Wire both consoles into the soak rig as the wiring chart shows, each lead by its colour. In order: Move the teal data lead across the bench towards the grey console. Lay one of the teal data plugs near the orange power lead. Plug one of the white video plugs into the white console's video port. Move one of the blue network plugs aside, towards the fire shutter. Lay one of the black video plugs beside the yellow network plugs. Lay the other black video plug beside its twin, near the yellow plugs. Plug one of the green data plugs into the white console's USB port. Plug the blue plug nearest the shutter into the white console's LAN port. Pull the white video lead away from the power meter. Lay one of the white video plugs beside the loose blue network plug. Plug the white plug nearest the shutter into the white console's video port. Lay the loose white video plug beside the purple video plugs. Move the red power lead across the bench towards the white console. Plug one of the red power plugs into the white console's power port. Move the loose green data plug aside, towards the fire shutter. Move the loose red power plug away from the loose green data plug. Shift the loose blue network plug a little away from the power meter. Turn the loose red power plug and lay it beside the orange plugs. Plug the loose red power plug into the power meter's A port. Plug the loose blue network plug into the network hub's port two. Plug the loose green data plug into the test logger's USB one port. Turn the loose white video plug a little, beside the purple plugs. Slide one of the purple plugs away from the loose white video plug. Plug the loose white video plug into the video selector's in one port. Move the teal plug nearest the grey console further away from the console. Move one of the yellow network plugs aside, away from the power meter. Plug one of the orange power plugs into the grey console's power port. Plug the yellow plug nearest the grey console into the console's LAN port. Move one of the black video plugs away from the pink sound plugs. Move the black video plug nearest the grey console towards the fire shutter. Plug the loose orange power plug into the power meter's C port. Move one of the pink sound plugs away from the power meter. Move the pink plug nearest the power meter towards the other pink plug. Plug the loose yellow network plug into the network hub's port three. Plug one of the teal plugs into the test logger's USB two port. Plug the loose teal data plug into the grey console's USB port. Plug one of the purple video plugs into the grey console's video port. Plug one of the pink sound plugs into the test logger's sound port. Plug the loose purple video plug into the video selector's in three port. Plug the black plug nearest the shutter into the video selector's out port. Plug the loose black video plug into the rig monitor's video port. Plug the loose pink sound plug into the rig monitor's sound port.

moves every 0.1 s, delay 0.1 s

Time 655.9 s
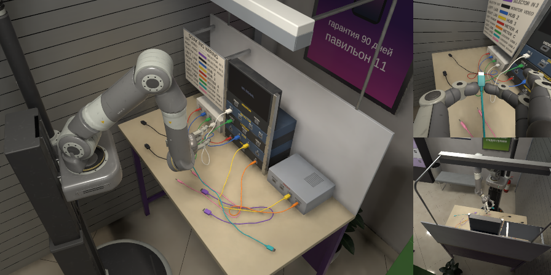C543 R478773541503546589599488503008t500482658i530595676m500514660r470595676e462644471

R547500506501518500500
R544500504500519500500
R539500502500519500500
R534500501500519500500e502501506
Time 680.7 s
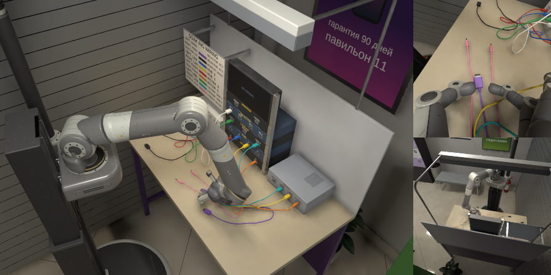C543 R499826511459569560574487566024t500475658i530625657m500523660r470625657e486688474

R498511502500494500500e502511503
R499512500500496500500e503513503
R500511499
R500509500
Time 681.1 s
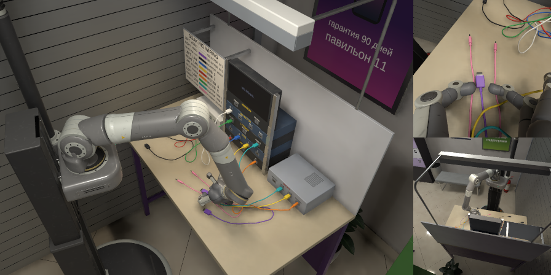C543 R499830511455570556569487571024t500475658i530625657m500523660r470625657e487692475

R500506500
R501504500
hold
Rt500499502
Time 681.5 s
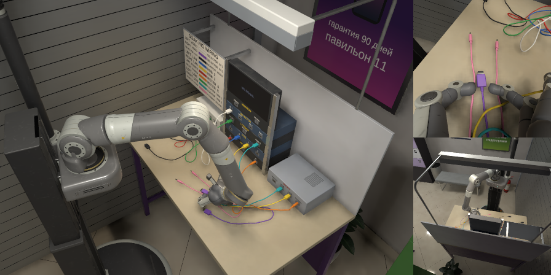C543 R498832511455570556569487571023t500476656i530625657m500523660r470625657e488694475

hold
Rt500502502m500496500
Rt500503501m500495500
Rt500500501m500495500
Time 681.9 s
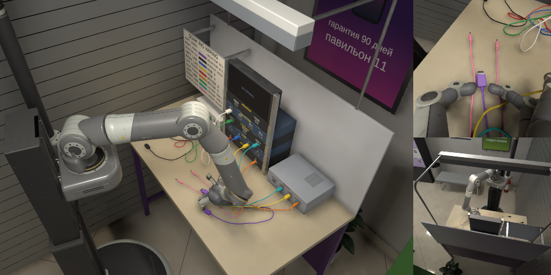C543 R498832511455570556570488571021t500477657i530625657m500521660r470625657e488694476

Rt500498501m500495500
Rt500497501m500495500
Rm500495500
Rm500495500
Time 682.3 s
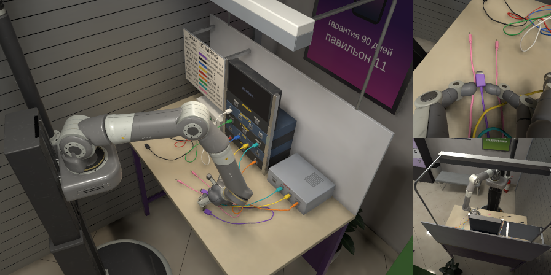C543 R499832511455570556570487571015t500476656i530625657m500515660r470625657e488694476

R501503500t500501501i500499501m500498499r500499501
Rt500504500i500493506m500496497r500495504
Rm500496497r500492507
Ri500492506r500493506
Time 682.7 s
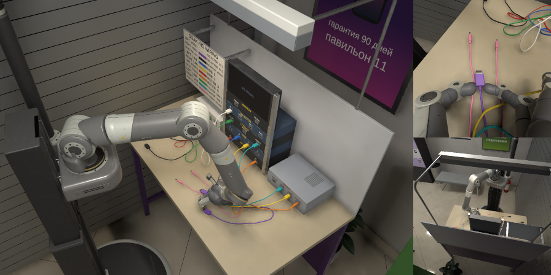C543 R499832511455570556570487571013t500477656i530621660m500513660r470622659e488694476

Ri500492506r500492506
Ri500492506r500491507
Ri500492505
Ri500492505r500492506
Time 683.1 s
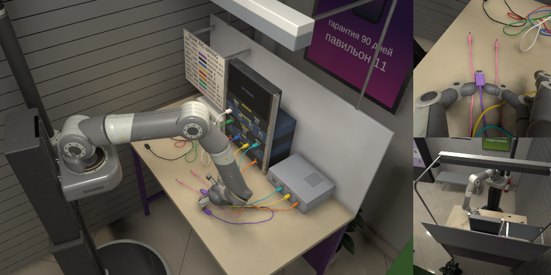C543 R499831511456570557569486571013t500477656i530612667m500513660r470619662e488694475

Rt500504500i500492505m500494497
R500501500t500507499i500493504m500490495
R500498499t500507498i500494503m500489494r500492506
R498491499501500503500t500508497i500495502m500488494r500492506
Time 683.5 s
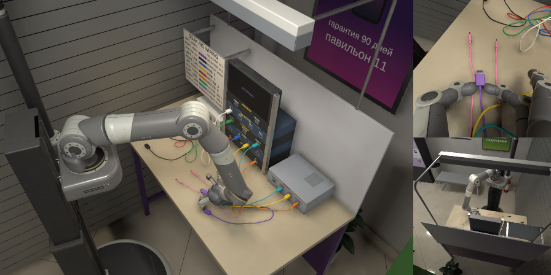C543 R499831511456570557569486571012t500477657i530602673m500513660r470616664e488693475

R495483497503501505500t500509496i500496502m500487493r500492505
R490476492505502508500t500508497i500496502m500488494r500494504
R486472486507503510500t500507497i500496502m500489494r500495503
R485471481508504510500t500508497m500488494r500494504
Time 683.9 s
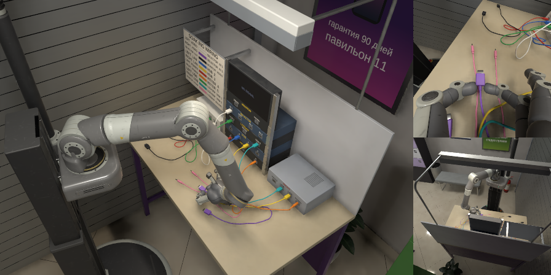C543 R496823508452563561572488568012t500478658i530597675m500513660r470607670e487691472

R485471477508505509500t500509496m500486493r500496502
R488471474507506508500m500486492e492490466
R492471473506507507500r500499500
R496471471505508506500r500497501
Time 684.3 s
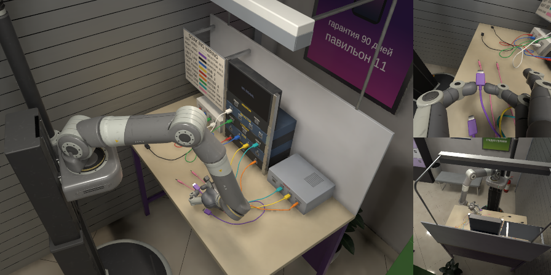C543 R490810498451550571579491561012t500478659i530595676m500513661r470602673e484686459

R500472469504508504500r500496502
R502473468504509503500r500495502
R505473468504510503500
R507474469503510503500r500496501
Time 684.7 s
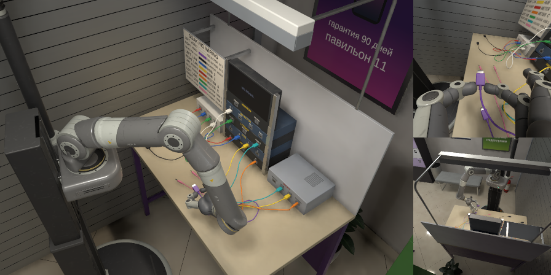C543 R490797485459544580587492549012t500478659i530595676m500513661r470597675e479679447

R508474470503510502500
R510474470503511502500e483488474
R510475470502511502500e482488475
R512475471502511501500
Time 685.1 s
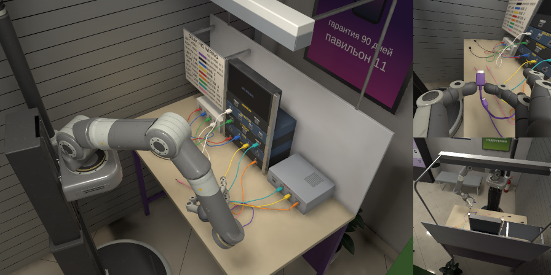C543 R495785471471540587594493534012t500478659i530595676m500513661r470594676e472673436

R513475472502512501500
R515475472502513500500
R516475472502513500500
R517476473502514501500
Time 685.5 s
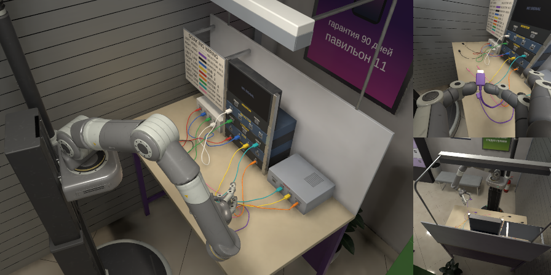C543 R501774459488538592598493516012t500478659i530595676m500513661r470594676e464667428

R518476475501514500500
R519476476501515500500
R520477478501516500500
R520478479501515500500
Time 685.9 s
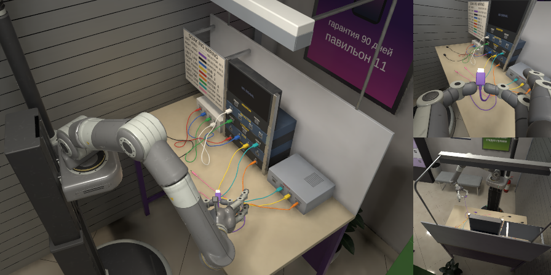C543 R510763448509536593600493493012t500478659i530595676m500513661r470594676e457662423

R520479482501514500500t500508496m500487493
R518483486501513500500t500507496i500499501m500489494r500500501
R514488490500510499500t500505497i500498501m500492496r500499501
R507494494500505499500i500499500r500499501
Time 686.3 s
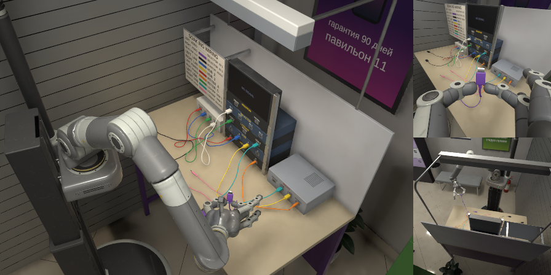C543 R519755440527536589596494473012t500478659i530595676m500513661r470595676e451657422

R502498499500502500500
Ri500501499r500501500
Rr500501499
hold
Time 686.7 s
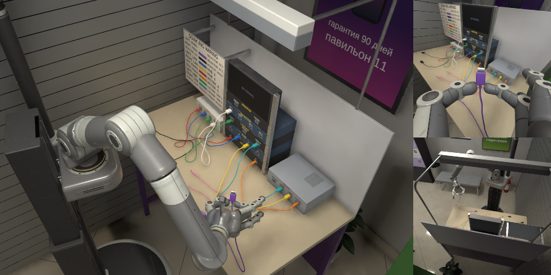C543 R520754439530536588595493470012t500478658i530594676m500513661r470595677e450655422

hold
hold
R500500500
hold
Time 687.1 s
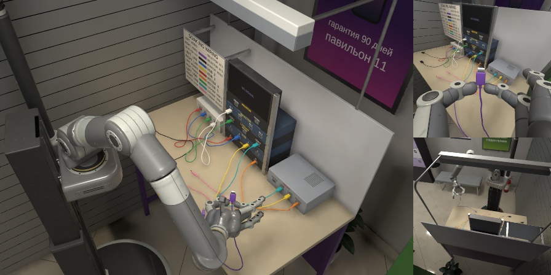C543 R520754439530536588595493470012t500478658i530594676m500513661r470595676e450655422

hold
hold
hold
hold
